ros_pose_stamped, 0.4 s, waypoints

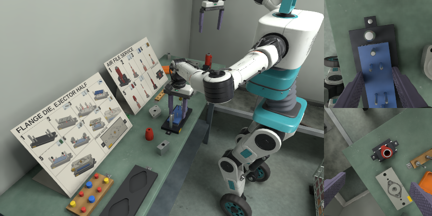R 520 -219 278, 0 0 -100, 47 88 0, 128. L 344 388 42, 1 -1 -100, 98 22 0, 56. Base. Camera -125 1102 706, 50 -63 -59, -79 -62 -1
right_pose: {position: {x: 0.5201, y: -0.2191, z: 0.2782}, orientation: {x: -0.241, y: -0.971, z: 0.000, w: 0.000}}
right_gripper: {position: 0.1280}
left_pose: {position: {x: 0.3437, y: 0.3881, z: 0.0423}, orientation: {x: 0.624, y: 0.781, z: -0.002, w: 0.005}}
left_gripper: {position: 0.0558}
base: {forward: 0.0000, left: 0.0000, turn_left: 0.000}

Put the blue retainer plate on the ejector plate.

right_pose: {position: {x: 0.5199, y: -0.2194, z: 0.2783}, orientation: {x: -0.241, y: -0.971, z: 0.000, w: 0.000}}
left_pose: {position: {x: 0.3437, y: 0.3881, z: 0.0376}, orientation: {x: 0.623, y: 0.782, z: -0.002, w: 0.006}}
left_gripper: {position: 0.0457}
